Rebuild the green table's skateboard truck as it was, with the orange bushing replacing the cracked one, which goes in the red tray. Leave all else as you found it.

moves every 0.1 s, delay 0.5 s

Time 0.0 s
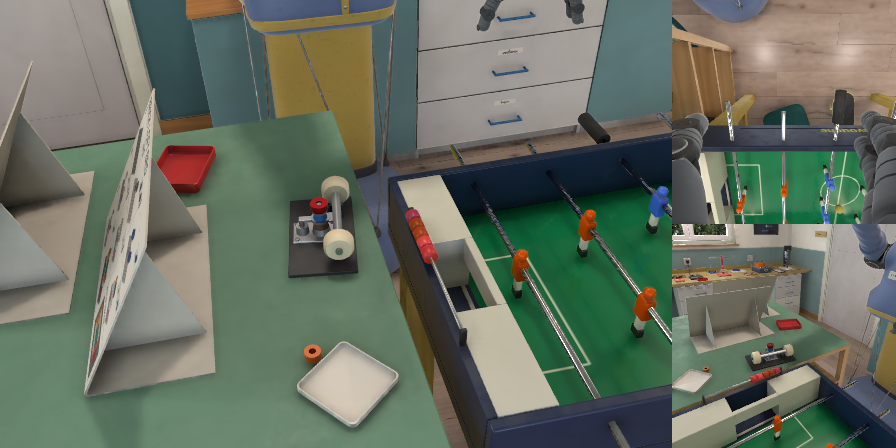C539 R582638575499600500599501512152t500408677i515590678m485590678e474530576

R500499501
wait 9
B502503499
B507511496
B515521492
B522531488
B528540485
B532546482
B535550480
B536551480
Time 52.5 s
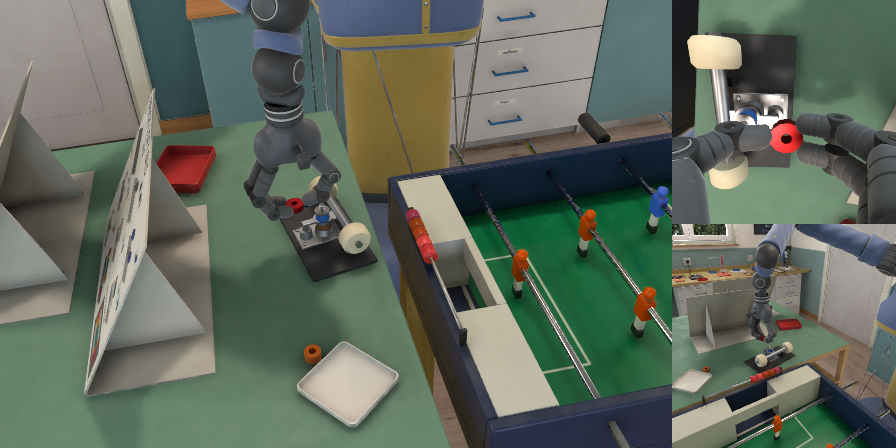C539 R467679486500600500404500472022t500477658i515520660m485523660e391551553

R494504497500517500500
R494505497500517500500
R493506497500518500500
R493506497500518501500e497508499
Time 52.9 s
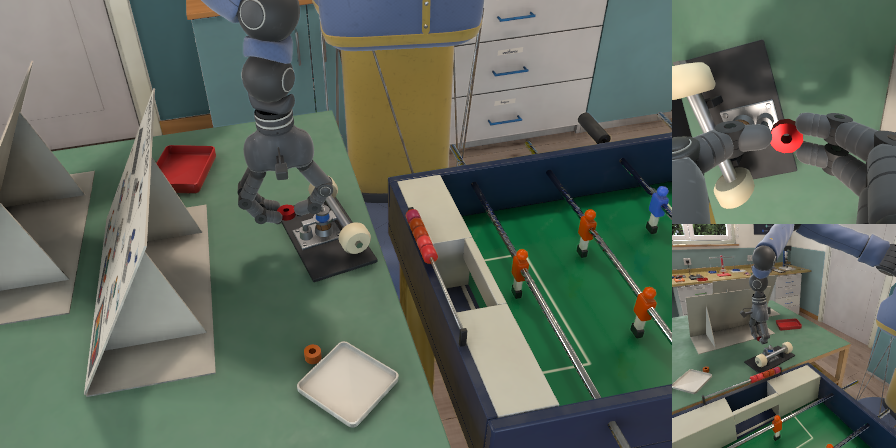C539 R463682484500600500400500499022t500477658i515520660m485523660e388554553

R493506498500517501500e498507499
R494506498500517500500
R494508498500517500500
R495509497499518500500
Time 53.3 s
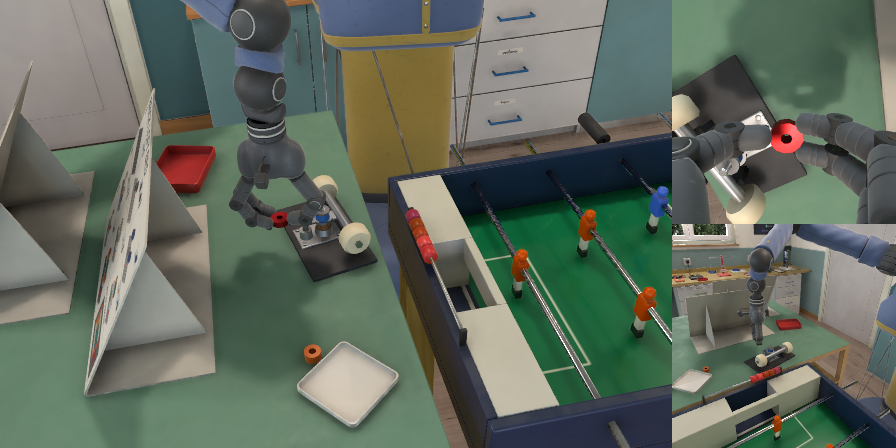C539 R460685482501600500403501525022t500477658i515520660m485523660e386559553

R496509497499518500500
R497510499500517500500
R498510500500516500500
R499510500500513500500
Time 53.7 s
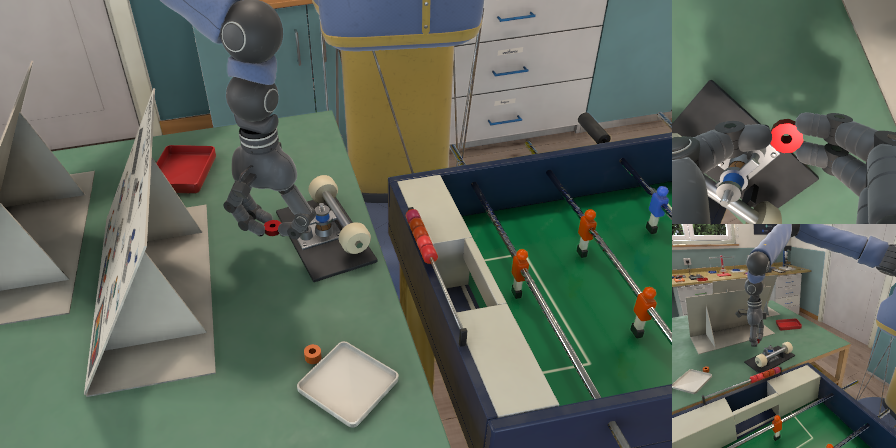C539 R456688481500600500413500549022t500477658i515520660m485523660e385562553

R499510500500510500500
R500509500t500505499i500495498
R501508501t500504499m500495497
R501504501e501504498
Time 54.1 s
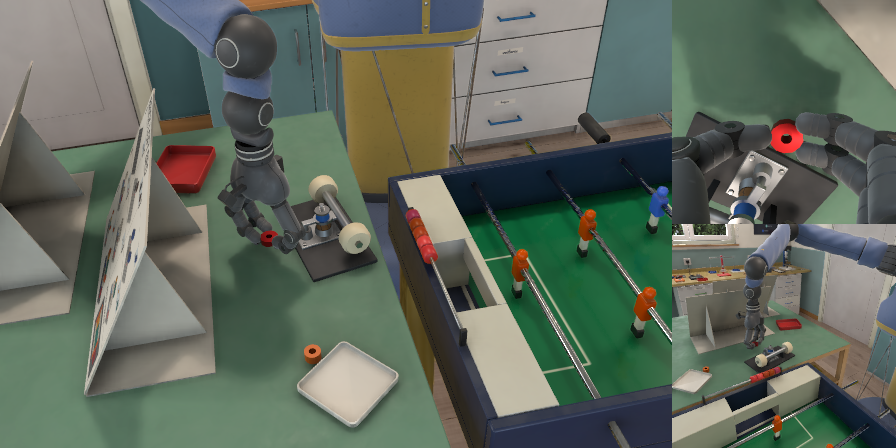C539 R455694479500600500431500572022t500477658i515520660m485523660e384567552

Ri500496499e501500499
Rm500495498
R501499501500501500500
hold
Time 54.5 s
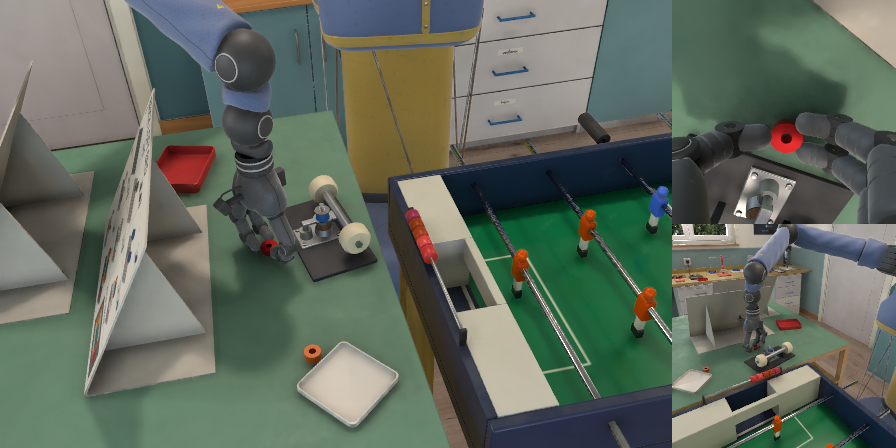C539 R454698479500600500435500576022t500477659i515520660m485523659e383570551

hold
hold
R501499501
R501500501
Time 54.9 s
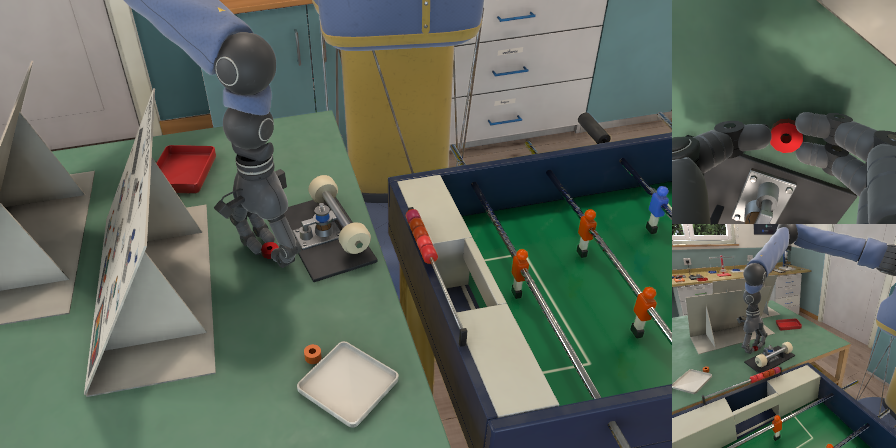C539 R455698479500600500436500577022t500477659i515520660m485523659e384570551

R501501501
R500501501
R500501501
R501501501
R501501501
R501498501i500495498
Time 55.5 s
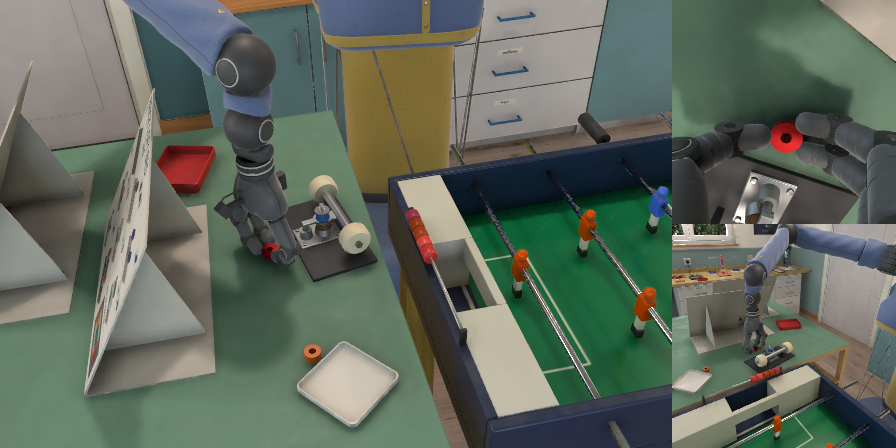C539 R455699479500600500436500577022t500477659i515520660m485523659e384570551

hold
Rt500505498
hold
hold
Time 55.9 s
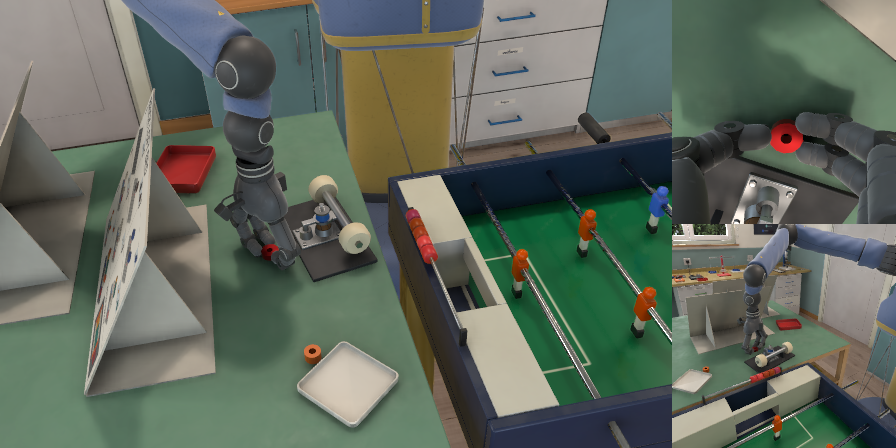C539 R454700479500600500436500577022t500477659i515520660m485523659e384571551

hold
Rt500503499i500497499m500497499
Rt500499500i500499500m500499500
Rt500498500i500502500m500502500
